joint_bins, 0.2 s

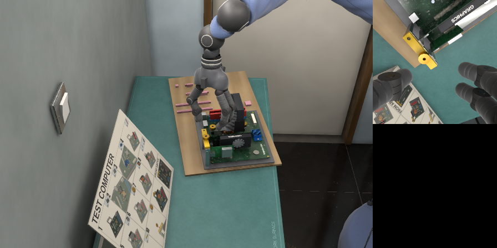R joints 123 6 -111 70 -70 42 7, 875 142 994, 0 26 -97, -89 45 12, 59, tips 0 -42 176, 15 40 178, -15 40 178. Torso joints 422. Base. Camera 830 1218 1939, 8 -74 -67, -100 -9 -3

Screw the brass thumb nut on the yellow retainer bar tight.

140 131 124 136 130 138 135 100 128 128 128 128 128 128 128 128 128 129 128 128 128
